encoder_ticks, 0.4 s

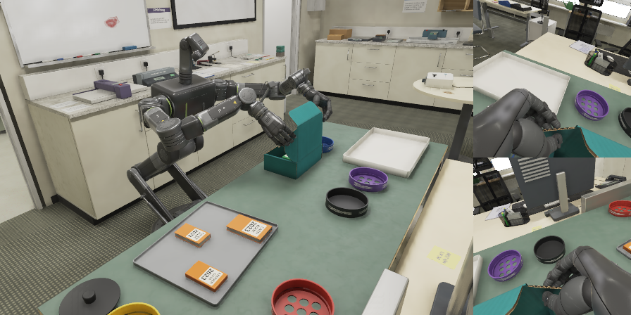R joints 99 27 -72 93 48 -76 118, 665 -35 192, 37 61 -70, 80 -59 -9, 3, tips 14 36 124, 21 52 124, 4 55 124, -13 60 122, -29 57 110. L joints 89 52 -58 97 58 -69 96, 662 236 193, 38 -61 -70, -80 -60 9, 5, tips 15 -36 124, 21 -56 125, 4 -56 124, -12 -60 122, -28 -61 109. Torso joints 170. Base. Camera 1223 -1036 654, -58 69 -43, 78 63 -3
3177,2359,1227,3106,2589,1185,3392,3,14,36,124,21,52,124,4,55,124,-13,60,122,-29,57,110,3066,2635,1390,3146,2708,1262,3138,5,15,-36,124,21,-56,125,4,-56,124,-12,-60,122,-28,-61,109,170,0,0,2048

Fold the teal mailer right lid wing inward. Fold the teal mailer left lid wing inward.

3202,2251,1205,3083,2522,961,3669,0,16,48,120,21,50,122,4,54,124,-13,56,121,-27,55,109,3090,2563,1364,3209,2554,1039,3468,0,16,-48,120,21,-51,123,4,-51,123,-12,-56,121,-27,-60,109,170,0,0,2048
